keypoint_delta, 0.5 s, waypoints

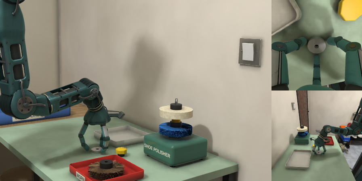R -139 459 1393, 0 100 0, -37 0 -93, 57, tips 0 -37 152, 32 19 152, -32 18 152. Base. Camera 479, 0 17 99, 100 -1 0

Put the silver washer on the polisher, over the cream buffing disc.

R500507500487500470512500530t500522494i476486492m524486492 B500500500
